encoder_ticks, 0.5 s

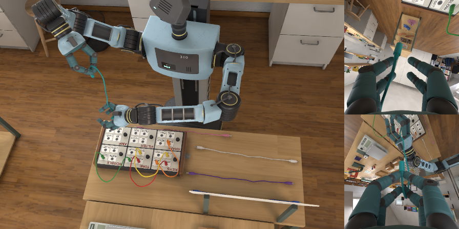R joints 151 41 -98 61 139 -99 -107, 439 -194 553, 36 57 -74, -84 54 0, 1, tips 19 -8 131, 19 10 131, -19 6 130, -19 -5 131. L joints 99 11 -85 80 -52 40 74, 468 -211 276, -2 -90 -44, 95 12 -28, 23, tips 19 20 131, 19 -20 131, -19 -20 131, -19 19 131. Torso joints 646. Base. Camera 965 296 1383, -45 -19 -87, -26 96 -8
3768,2514,929,2746,3627,916,828,1,19,-8,131,19,10,131,-19,6,130,-19,-5,131,3175,2173,1079,2961,1456,2499,2893,23,19,20,131,19,-20,131,-19,-20,131,-19,19,131,646,0,0,2048

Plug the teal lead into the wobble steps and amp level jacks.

3769,2514,929,2747,3627,917,829,0,19,1,127,19,-4,125,-19,-4,125,-19,6,125,3185,2224,1059,3053,1414,2425,2910,23,19,19,131,19,-20,131,-19,-20,131,-19,20,131,646,0,0,2048
